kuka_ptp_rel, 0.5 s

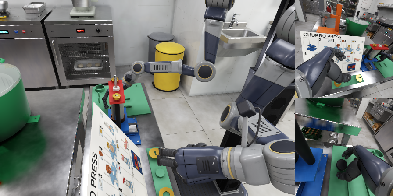R joints -52 21 77 76 5 -46 -7, 543 -184 38, 12 35 -93, 94 -34 -1, 57, tips 15 11 124, 24 83 126, 6 83 125, -10 40 66, -22 39 60. L joints -1 15 61 106 49 -114 -15, 387 286 251, 7 -74 -67, -100 -9 0, 59, tips 15 -9 124, 23 -84 125, 6 -84 125, -10 -41 66, -21 -39 60. Torso joints 676. Base. Camera 532 580 643, -17 -79 -59, -98 18 4

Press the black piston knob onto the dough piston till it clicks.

R: PTP_REL {A1 0.06, A2 0.02, A3 -0.03, A4 -0.16, A5 0.00, A6 0.13, A7 -0.04}
R: GRIP(46.4)
R: SET_thumb({thumb_x -0.1, thumb_y 6.0, thumb_z 0.0})
R: SET_index({index_x 0.0, index_y -5.2, index_z 0.0})
R: SET_middle({middle_x 0.0, middle_y -5.1, middle_z 0.0})
L: GRIP(59.2)
